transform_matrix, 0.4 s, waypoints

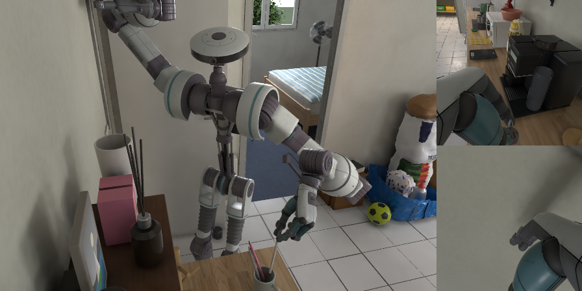R 411 -111 916, 79 60 11, 60 -80 2, 119, tips 21 -14 152, 30 130 154, 6 130 155. L 463 485 292, 36 -44 -82, -72 -69 5, 0, tips 22 -45 152, 25 -69 154, 8 -55 83. Camera 1200 708 997, -76 -45 -47, -52 86 0
right matrix: -0.101 0.601 0.793 0.411 -0.045 -0.799 0.600 -0.111 0.994 0.025 0.108 0.916; gripper: 0.119; thumb: 0.021 -0.014 0.152; index: 0.030 0.130 0.154; middle: 0.006 0.130 0.155
left matrix: 0.590 -0.721 0.364 0.463 -0.574 -0.691 -0.440 0.485 0.569 0.050 -0.821 0.292; gripper: 0.000; thumb: 0.022 -0.045 0.152; index: 0.025 -0.069 0.154; middle: 0.008 -0.055 0.083

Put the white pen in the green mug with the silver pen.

left matrix: 0.565 -0.730 0.384 0.465 -0.599 -0.683 -0.418 0.478 0.568 0.006 -0.823 0.219; thumb: 0.022 -0.048 0.151; index: 0.025 -0.065 0.153; middle: 0.008 -0.055 0.082
